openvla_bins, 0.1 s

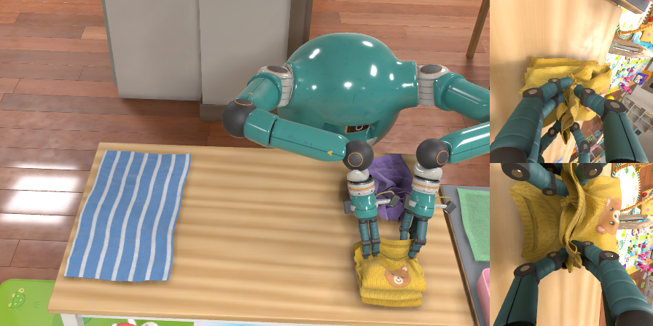R 294 207 1471, 16 96 24, 2 24 -97, 1, tips 0 -11 143, 12 5 147, -12 10 146. L 392 206 1467, -16 97 20, 7 21 -98, 0, tips 0 10 145, 12 -6 147, -12 -8 146. Base. Camera 1993, 2 -73 -68

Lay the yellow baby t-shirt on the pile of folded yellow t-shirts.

128 129 129 133 128 128 0 128 128 128 128 128 128 128 128 128 128 129 129 133 128 128 0 128 128 128 128 128 128 128 128 128 128 128 128
